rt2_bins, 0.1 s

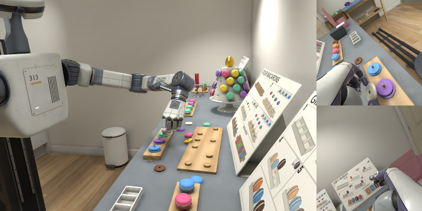R 350 -447 346, 62 73 -31, 78 -63 7, 96, tips 15 -12 123, 21 106 124, 4 106 125, -13 107 122, -28 104 102. L 528 141 49, -16 -1 -99, 8 100 -2, 19, tips 17 -22 107, 17 -69 108, 7 -43 65, -10 -41 58, -21 -40 52. Base. Camera 725 -673 377, -26 94 -24, 97 25 -7

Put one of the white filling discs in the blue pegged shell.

0 128 128 128 128 128 128 0 128 128 128 128 128 128 128 128 128 128 128 128 128 128 128 126 122 131 127 115 125 246 128 128 128 128 128 128 128 128 128 128 128 128 128 128 128 128 128 128
